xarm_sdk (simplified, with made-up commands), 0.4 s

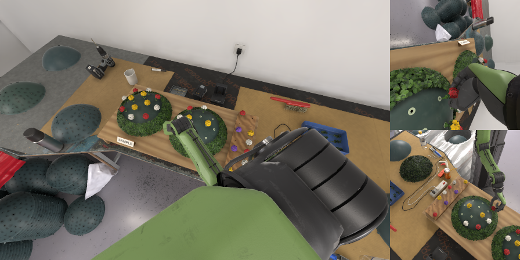R 507 -188 227, 30 -55 -78, 59 75 -30, 23, tips 14 28 124, 24 66 125, 6 67 125, -10 40 64. Head -33 60. Camera 106 -37 940, 42 -27 -87, -54 -84 0
arm.set_servo_cartesian([507.3, -187.9, 227.4, -158.7, 33.1, 154.1])
arm.set_gripper_position(208)
arm.move_thumb(14.4, 28.1, 124.0)
arm.move_index(24.1, 66.4, 125.0)
arm.move_middle(6.4, 66.7, 125.1)
arm.move_ring(-10.1, 40.3, 63.6)
head.move(-32.9, 60.0)

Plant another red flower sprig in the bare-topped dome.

arm.set_servo_cartesian([506.2, -188.9, 225.2, -159.4, 32.7, 152.6])
arm.set_gripper_position(188)
arm.move_thumb(14.2, 29.8, 123.6)
arm.move_index(24.0, 66.0, 124.9)
arm.move_middle(6.4, 65.6, 125.4)
arm.move_ring(-10.1, 40.3, 64.1)
head.move(-32.8, 60.0)
